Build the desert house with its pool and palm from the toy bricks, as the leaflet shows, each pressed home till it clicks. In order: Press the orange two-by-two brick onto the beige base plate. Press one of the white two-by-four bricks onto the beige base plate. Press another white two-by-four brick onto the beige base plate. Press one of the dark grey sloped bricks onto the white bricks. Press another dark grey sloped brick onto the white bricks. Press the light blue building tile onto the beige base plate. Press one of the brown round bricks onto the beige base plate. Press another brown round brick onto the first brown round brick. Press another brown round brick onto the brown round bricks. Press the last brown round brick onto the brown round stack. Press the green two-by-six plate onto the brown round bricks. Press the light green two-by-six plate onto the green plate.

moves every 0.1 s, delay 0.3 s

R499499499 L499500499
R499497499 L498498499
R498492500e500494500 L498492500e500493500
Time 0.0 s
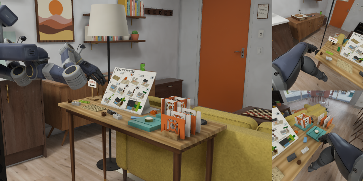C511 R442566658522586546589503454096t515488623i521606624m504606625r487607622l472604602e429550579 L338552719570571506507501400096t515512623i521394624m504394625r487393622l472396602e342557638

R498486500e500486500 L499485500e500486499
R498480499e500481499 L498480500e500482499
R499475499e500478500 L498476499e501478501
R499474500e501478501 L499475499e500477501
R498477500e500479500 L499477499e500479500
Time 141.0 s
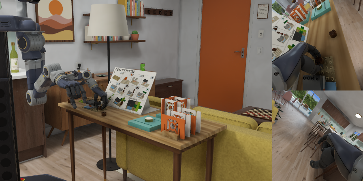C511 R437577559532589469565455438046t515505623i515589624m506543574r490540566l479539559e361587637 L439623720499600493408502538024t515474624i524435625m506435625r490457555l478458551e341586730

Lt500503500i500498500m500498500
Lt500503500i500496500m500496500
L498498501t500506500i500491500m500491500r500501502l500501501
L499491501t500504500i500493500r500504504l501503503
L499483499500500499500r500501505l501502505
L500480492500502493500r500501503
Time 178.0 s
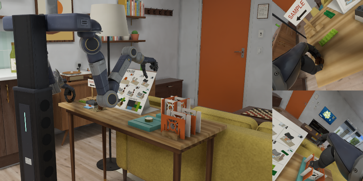C511 R523559688532590531565456562070t515504624i524590625m506589625r490541566l478539559e463584614 L374624775499600500430499429025t515473624i523434625m506433625r490460563l479461556e369583685

L499486499
Lr500499497l500499498
hold
hold
L503495496503499499500r499499499l500499499
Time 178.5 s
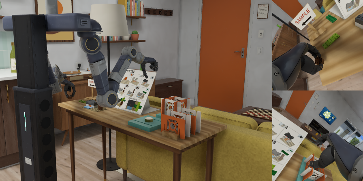C511 R524559688532590531565456562070t514504624i524590625m506589625r490541566l478539559e463584614 L374616775499600500430500429025t515473624i524434625m506433625r491460559l479460553e370582687

L508491492507498498500
L513490486511497497500
L517489481513497496500t500484496r500498499
L520487478514497494500t500483496i499508498m500509497
L523487476515496492500t501481494i499509497m500510496
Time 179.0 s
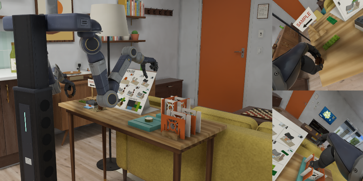C511 R523559688532590531565456562070t514504624i524590625m506589625r490541566l478539559e463584614 L376614774501600505431504428025t515473624i524434625m506433625r490458556l478459551e369583683

L526488474514495491500t502478493i499510497m500511496
L528489471513495489500m499512496
L532489469511496488500i498510497
L535489467507496487500
L537490466502496487500
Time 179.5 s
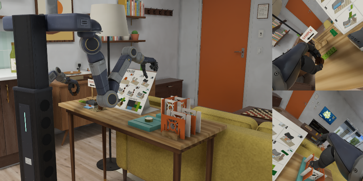C511 R524559688532590531565456562070t515504624i524590625m506589625r490541566l478539559e463584614 L388607763510595531438530427024t515473624i524434625m507433625r490457556l478459551e350587657

L537491466497496489500
L538491467492497493500
L538491469488496497500
L536493471486495501500
L534494472485495504500
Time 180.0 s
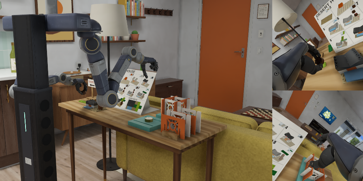C511 R524559688532590531565456562070t514504624i524590625m506589625r490541566l478539559e463584614 L407602746527587541453549426024t515473624i523434625m506434625r490457556l478459551e335582645

L532496474484496507500
L530498477485496509500
L528500478487496511500
L526503479488496512500
L519507484490497511500
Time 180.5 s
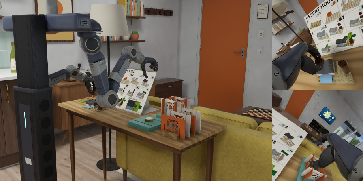C511 R524559688532590531565456562070t514504624i524590625m506589625r490541566l478539559e463584614 L427599730521596519459527413024t515473624i523434625m506434625r490457556l478459551e344586657

L512512490493498508500
L505513494496499504500
L501511497
L499507499
hold
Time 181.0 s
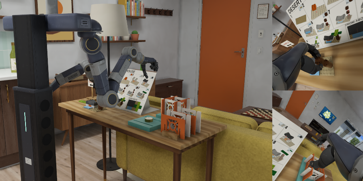C511 R524559688532590531565456562070t514504624i524590625m506589625r490541566l478539559e463584614 L439602720502600501463501407024t515473624i523434625m506434625r490457556l478459551e361586673

hold
hold
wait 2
L498499500
hold
hold
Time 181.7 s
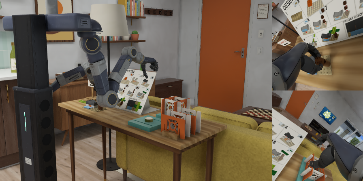C511 R524559688532590531565456562070t514504624i524590625m506589625r490541566l478539559e463584614 L439605720501600499463500407024t515473624i523434625m506434625r490457556l478459551e361586672

hold
L500502500501499501500
L501504499502498502500
L501504499
L500503499501500501500
L499503499
